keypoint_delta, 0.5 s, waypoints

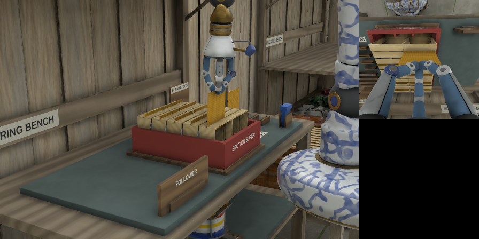R 101 283 1310, -3 100 3, -89 -2 -46, 0, tips 0 -8 145, 6 3 146, -8 4 146. Base. Camera 1373, 0 27 96, 100 1 0

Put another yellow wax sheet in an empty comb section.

R498568497504500504496500500t500507496i490497495m512494493 B500500500
